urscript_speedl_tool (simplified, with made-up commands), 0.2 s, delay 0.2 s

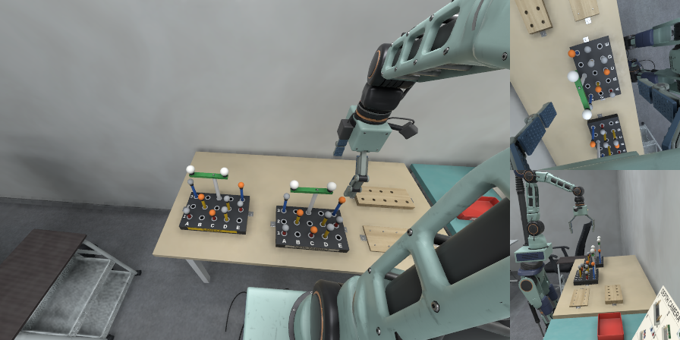R 245 408 360, 1 100 0, -9 0 -100, 138. Base. Camera 757, 0 74 67, 100 0 0

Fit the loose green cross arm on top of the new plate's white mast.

halt
